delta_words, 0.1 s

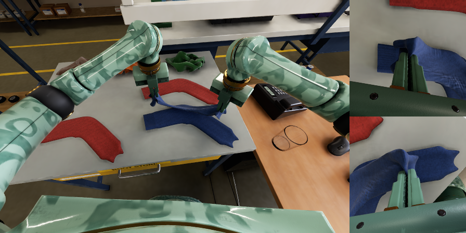R 172 397 292, 0 100 0, 77 -1 -64, 3. L -79 394 360, 0 100 1, 98 0 20, 3. Base. Head 3 57. Camera 1295, 0 84 54, 100 0 0

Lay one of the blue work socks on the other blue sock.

R right 7 down 6 near 1 close 3 L left 3 down 8 near 1 close 3 B500500500
